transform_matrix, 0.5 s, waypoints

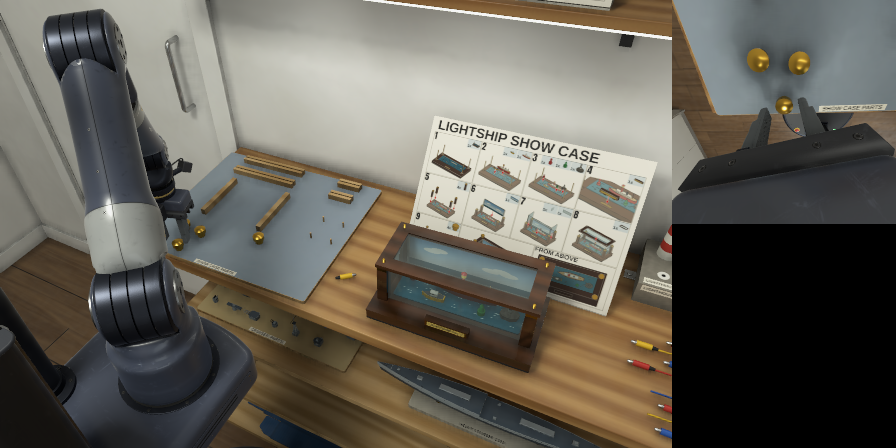R 365 272 49, 0 0 -100, 28 -96 0, 41. Base. Camera -258 -539 877, 64 40 -66, 48 -88 -6
matrix: 0.959 0.285 0.001 0.365 0.285 -0.959 0.001 0.272 0.001 -0.001 -1.000 0.049; gripper: 0.041
base: 0.000 0.000 0.000

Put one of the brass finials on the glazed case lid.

matrix: 0.962 0.273 0.002 0.364 0.273 -0.962 -0.001 0.272 0.002 0.001 -1.000 0.027
